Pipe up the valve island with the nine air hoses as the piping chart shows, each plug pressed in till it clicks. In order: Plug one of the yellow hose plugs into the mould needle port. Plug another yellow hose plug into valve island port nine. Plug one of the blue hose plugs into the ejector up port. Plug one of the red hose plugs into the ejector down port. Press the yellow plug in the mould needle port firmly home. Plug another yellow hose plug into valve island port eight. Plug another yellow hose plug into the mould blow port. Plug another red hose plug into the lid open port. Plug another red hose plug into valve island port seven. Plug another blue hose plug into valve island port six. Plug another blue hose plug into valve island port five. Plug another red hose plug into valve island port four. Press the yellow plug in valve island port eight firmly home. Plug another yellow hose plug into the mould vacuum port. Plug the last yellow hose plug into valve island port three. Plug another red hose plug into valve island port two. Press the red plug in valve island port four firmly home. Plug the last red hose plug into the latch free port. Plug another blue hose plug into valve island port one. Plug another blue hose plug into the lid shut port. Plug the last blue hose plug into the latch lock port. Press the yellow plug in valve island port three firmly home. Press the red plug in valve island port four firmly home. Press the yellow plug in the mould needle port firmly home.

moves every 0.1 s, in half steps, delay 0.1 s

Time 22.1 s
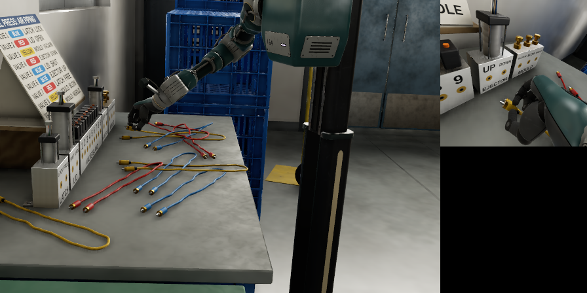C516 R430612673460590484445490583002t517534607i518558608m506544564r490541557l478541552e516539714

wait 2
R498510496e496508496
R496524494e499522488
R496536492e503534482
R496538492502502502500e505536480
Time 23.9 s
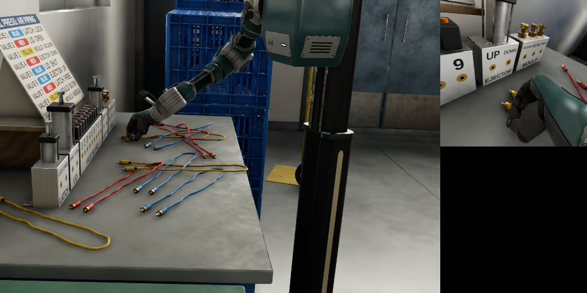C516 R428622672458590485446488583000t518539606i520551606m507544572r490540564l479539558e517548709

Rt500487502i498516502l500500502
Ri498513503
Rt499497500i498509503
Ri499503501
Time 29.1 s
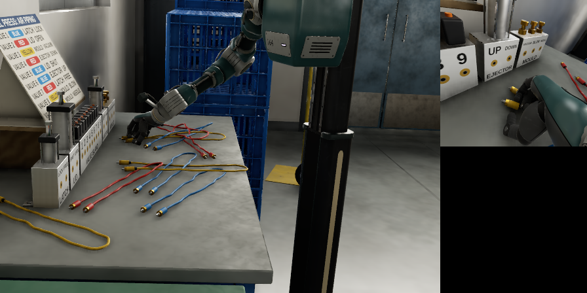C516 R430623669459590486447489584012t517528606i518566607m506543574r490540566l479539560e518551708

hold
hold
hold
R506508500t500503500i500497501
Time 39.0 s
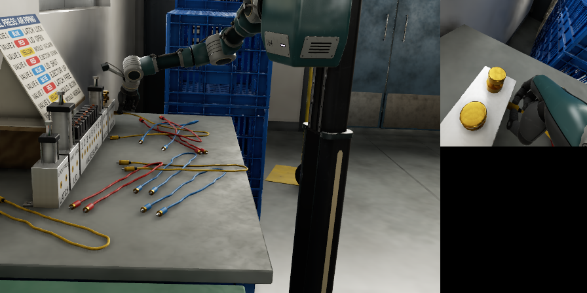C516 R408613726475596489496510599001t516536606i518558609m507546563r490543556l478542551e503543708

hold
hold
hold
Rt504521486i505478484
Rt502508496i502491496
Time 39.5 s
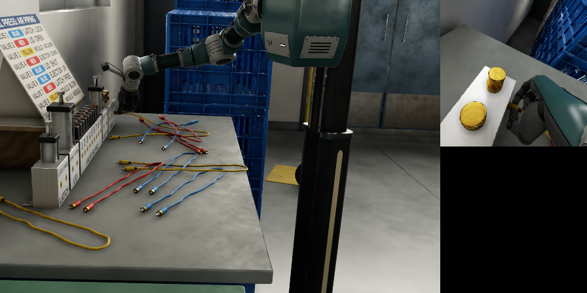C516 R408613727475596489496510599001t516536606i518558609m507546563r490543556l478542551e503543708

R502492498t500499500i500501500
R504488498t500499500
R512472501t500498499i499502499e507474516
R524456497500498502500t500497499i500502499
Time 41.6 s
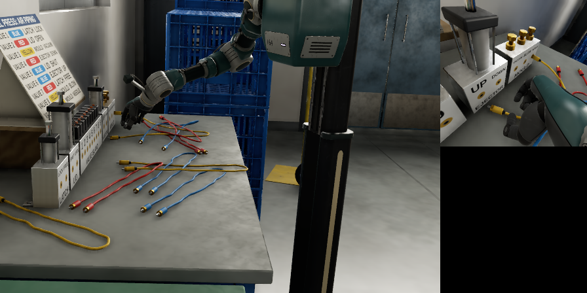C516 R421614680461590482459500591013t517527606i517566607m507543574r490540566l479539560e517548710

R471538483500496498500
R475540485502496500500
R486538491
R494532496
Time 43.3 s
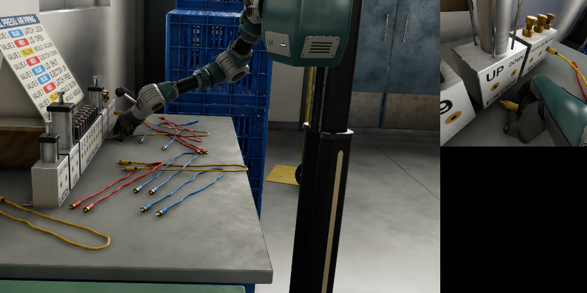C516 R415624677462591482456500590007t518531606i518562608m507543574r490540566l479539560e513556702

hold
Ri500496500
Rt500499500i499500500
Rt500502499i501496499m500500499r500500499l500500499
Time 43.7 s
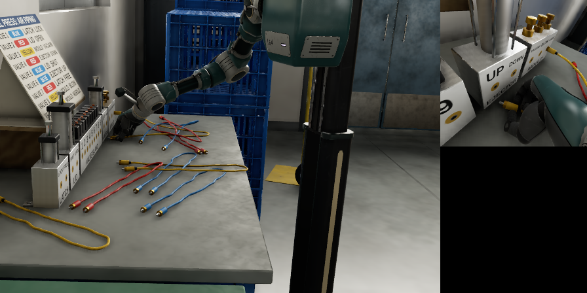C516 R415624677462591482456500590004t518532606i518559608m507543574r490540566l479539560e513556702

Rt500507497i501493497m500500497r500500497l500500497
Rt501510496i502490495l501500497
R504498498m500500497r500500497
R504490498t501509496i502491496m500500497r500500497l501501497
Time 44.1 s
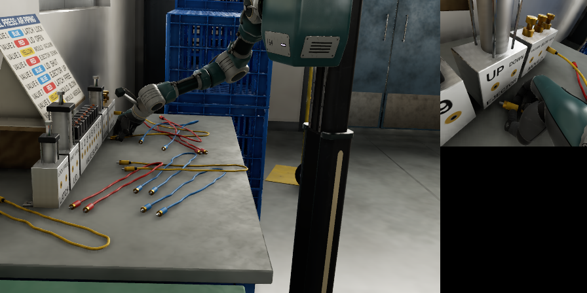C516 R415624677462591482456500590002t518534605i519557607m507543572r490540563l479539557e513556702

R506476500498500504500t500508497i501492497m500500497e503482516
R506460502493500512500t500504498i501495498m500500497r500500497
R508454504491500518500t500503499i500496498m500500497r500501497l500500498
R510454504491500518500m500500497l500500498
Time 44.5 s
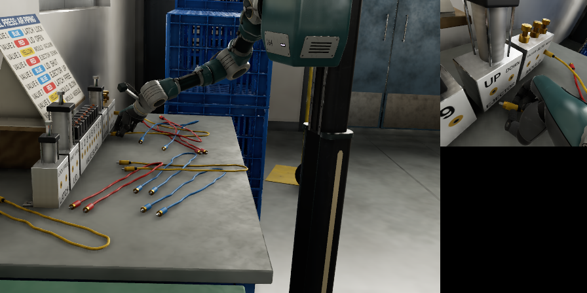C516 R415619678458588479457500590002t518534606i519558608m507544568r490540560l479540554e514554705

R508464502493500514500m500500497r500501498l500500498
R506478500498500508500m500500497r500501498l500501498
hold
hold
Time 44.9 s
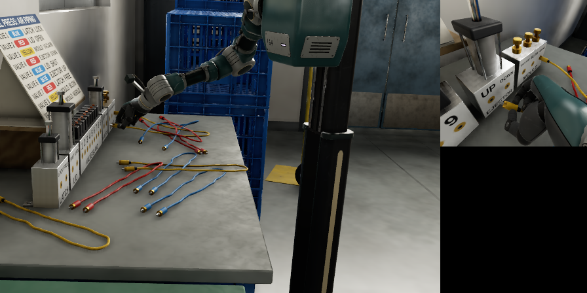C516 R416613678451584476456500590002t518534606i518558608m507544564r490541557l479540552e519551708

R500500498m500501499r499501499l500501499
hold
hold
hold
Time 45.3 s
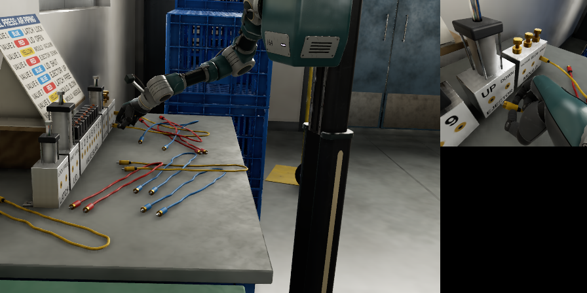C516 R416613678451584476457500590003t518534606i518558608m507545563r490542556l478542551e519551708

R506498496500498500500
R521492481500492498500t500507497i501492496m500500501r500501501l501500501e503484512
R538486460500482496500t501512494i503488493e509472520
R557478437500472496500t501513493i503487492r500501500e513462527
R568476421500466494500t502514493i502486492m500500499e513462525
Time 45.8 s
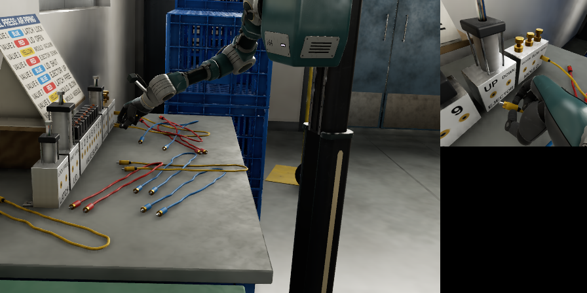C516 R418613676453584475453500589002t518534606i518557608m507545563r490542557l478542551e520549710

R561478403500472494500i498487493l500500499e502488508
R541484394498486494500t504517490i503485491e489530479
R509492398498512492500t504520488i504483489
R484498421498536490500t503516491i503486492m500501499r500501499
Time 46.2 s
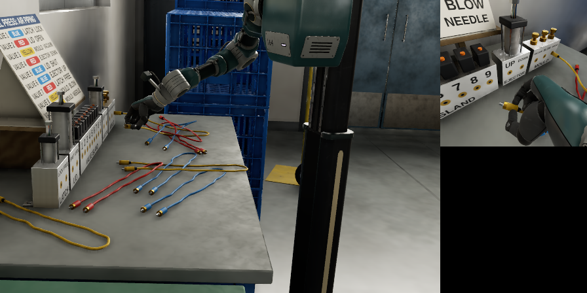C516 R431608656462586466437503578001t517534606i519556608m507545563r490543556l478542551e520547711

R467500470499558486500
R465502522499570484500t502515492e454566416
R466504548499570482500t502517491i503485491e453542432
R468508549497562484500t503520488i504483488m500500501e455528442
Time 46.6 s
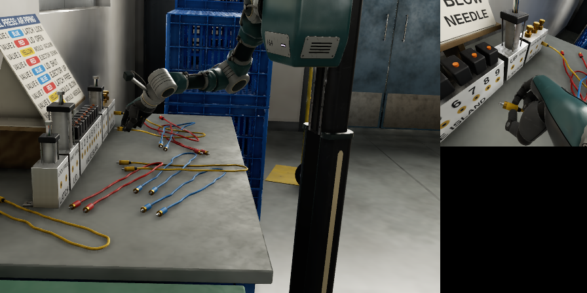C516 R425608649460589479467508594002t517534606i519556608m507545562r490543556l478542551e513565693

R472520533498544490500t504522485i505480486
R475532517500524496500t504522486
R486526505500510498500t503517489i503484490m500500499r500500499
Rt502513493i502487493
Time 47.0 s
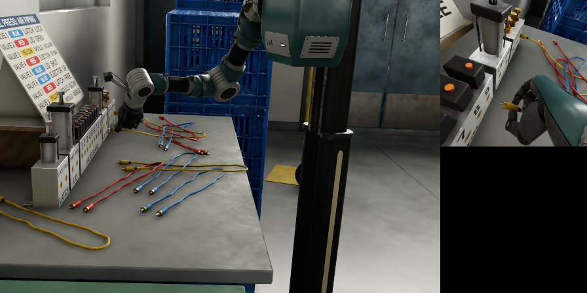C516 R420611657462592490498510599001t517535606i519557608m507545563r490543556l478542551e505570684

hold
Rt502514492
Rt503514492i499487492m500500501
hold
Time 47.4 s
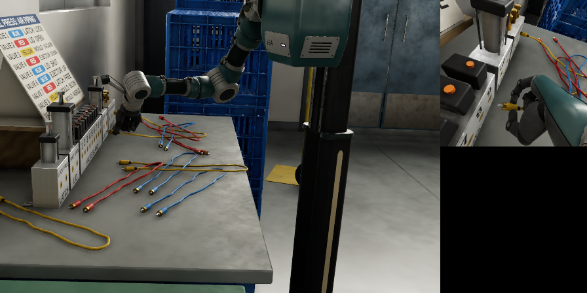C516 R418614657462592490501511599001t516534607i523556608m507545562r490543555l478542551e505571682

hold
R502498502
hold
Ri503488493
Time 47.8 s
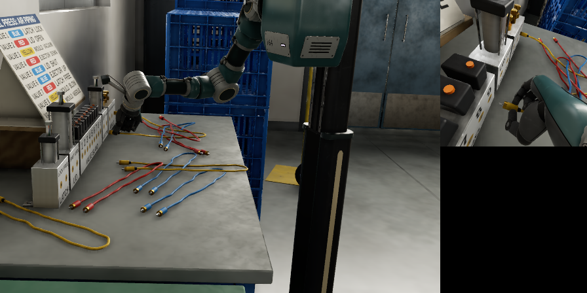C516 R418614658462592490501511599002t517534606i518556608m507545563r490543555l478542551e505570683

hold
hold
hold
hold
hold
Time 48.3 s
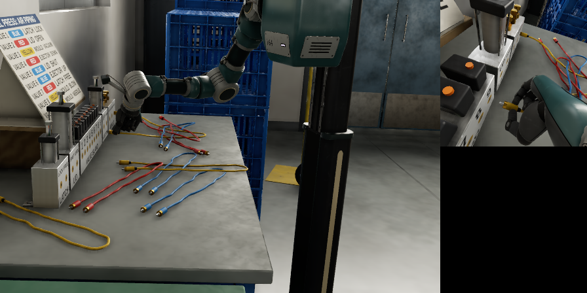C516 R418614658462592490501511599002t518534606i518557608m507545563r490543555l478542551e505570683

hold
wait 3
R492498498500502496500
R484496495500506492500
R480494495500506492500
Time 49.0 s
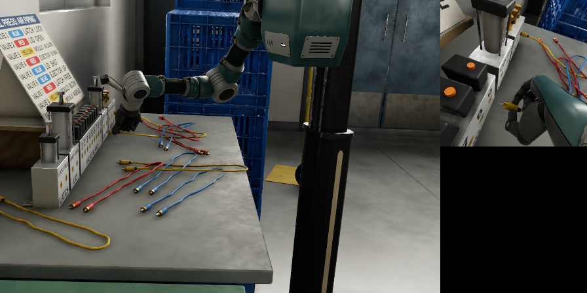C516 R417614658464593491502511599002t518534606i519557608m507545563r490543555l478542551e504570682

R482496495502504494500
R486498497
R488498497500500498500
R492498498
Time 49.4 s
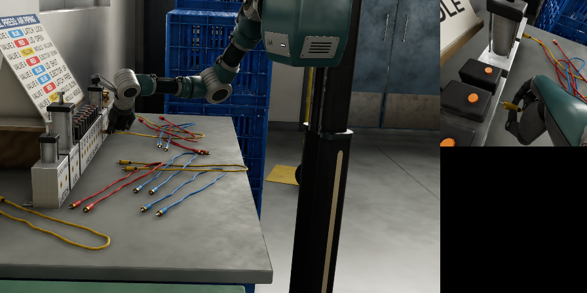C516 R414614657467594492505510599002t518534606i519557608m507546563r490543555l478542551e499570678

R490496498t503515491i503486492r500500501
Rt503518489i503484490
Rt504521487i504481488
Rt505523485i505479485
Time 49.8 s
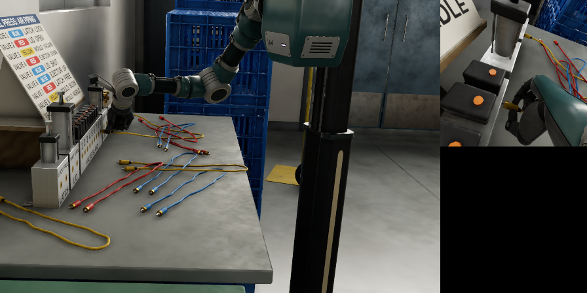C516 R413613657468594492505510599002t517535606i519557608m507546563r490543556l478542551e498570678

Rt505525482i505477482
Rt505527480i506475480
R494496498
R488494497
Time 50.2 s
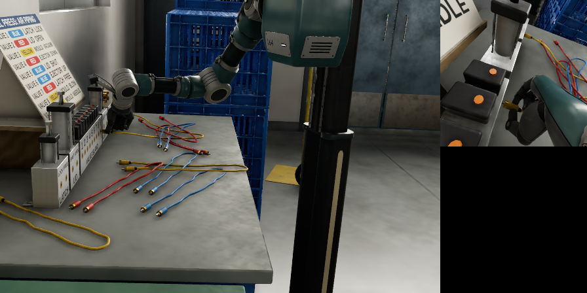C516 R413613657468594492505510599001t517535606i518557608m507546563r490543556l478542551e498570678

R484494495
R480494495
R476494495
R474494495
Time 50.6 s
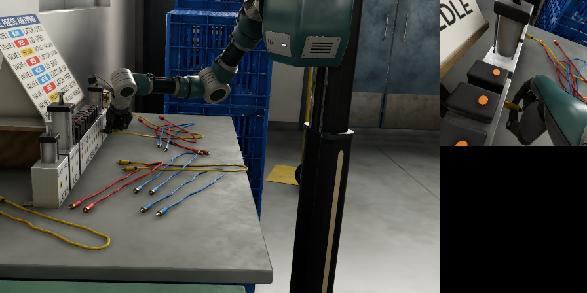C516 R412613657468595492505510599000t516536605i518558608m507546563r490543556l478542551e497570677

R478494495
R484494495
R488496497t506525482i506473479
R498496500
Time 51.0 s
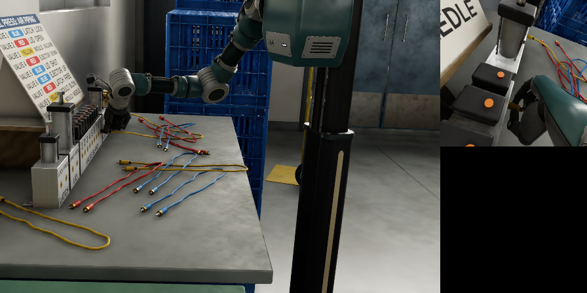C516 R410613657468594492505510599000t515537605i518558608m507546563r490543556l478542551e496570676

R502498500
hold
hold
R506496498
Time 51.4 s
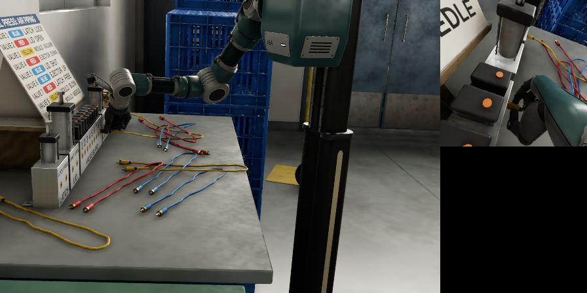C516 R411613657468594492505510599000t516536605i519558608m507546563r490543556l478542551e497570677

R512496499
R522498499e511498515
R532498500e515498519
R538498500
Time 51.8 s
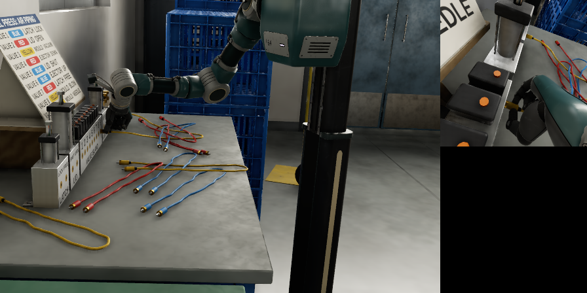C516 R412613657467594492504510599000t517536606i519558608m507546563r490543556l478542551e498570678

R536496500
R524496501t504523484i505477483m500500499r500500499
R514500501t503519487i504480486m500500498r500501498l500501499
R510502500t502515491i503484490
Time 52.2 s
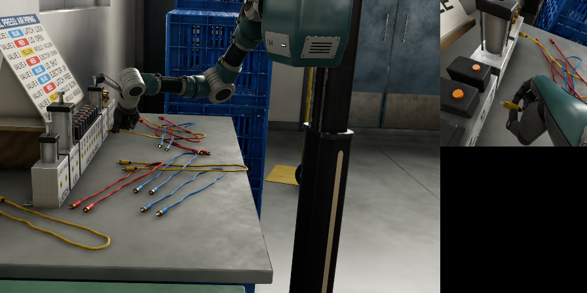C516 R418613657467594492504510599000t517536606i519557608m507546562r490543556l478542551e501570680

Rt502512493i503486492
Rm500500501
hold
Rr500499501l500499501
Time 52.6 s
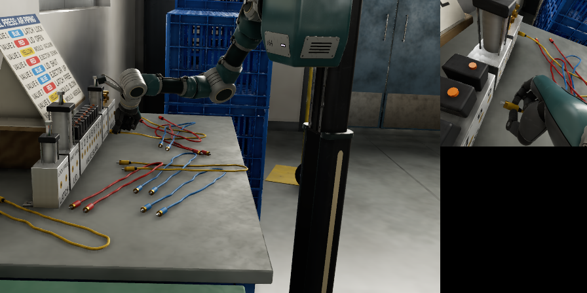C516 R419613657468594492504510599001t517535606i518557608m507545561r490544555l478543550e502571681

hold
hold
R494498500500498498500
R486498499500498496500
R484500499500496496500
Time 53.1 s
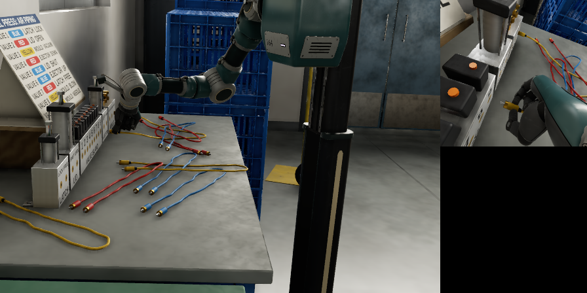C516 R418613657468594492504510599002t517535606i518557608m507546562r490543556l478542551e502570681

R486502499498496496500
hold
R498498500500500498500
R502498498
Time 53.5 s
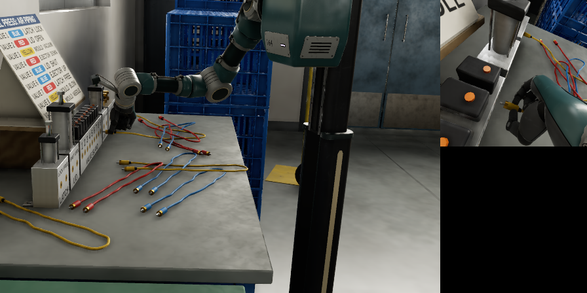C516 R415613658471595490502511599001t516535606i518557608m507546562r490543556l478542551e499570680

hold
hold
hold
hold
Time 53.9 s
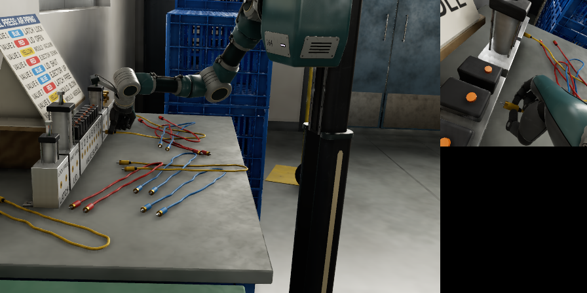C516 R415614658472595491502510599001t516535606i518557608m507546562r490543556l478542551e499570679

hold
hold
hold
R500498498500504500500
